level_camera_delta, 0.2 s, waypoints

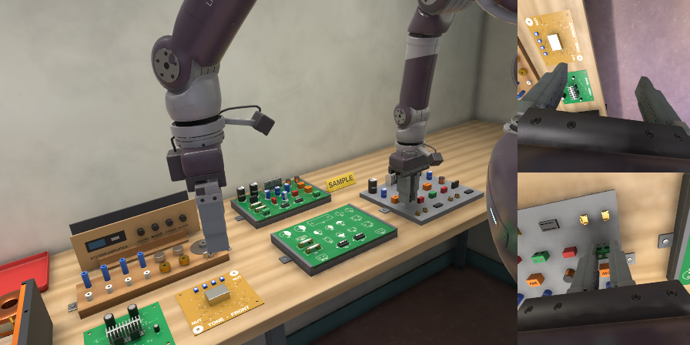R 345 447 861, 0 100 0, -88 0 -47, 19. L -90 247 453, 0 100 0, 15 0 -99, 94. Base. Camera 482, -4 36 93, 99 11 0

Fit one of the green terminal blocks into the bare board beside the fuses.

R473483479500500500481 L500500500 B500500500
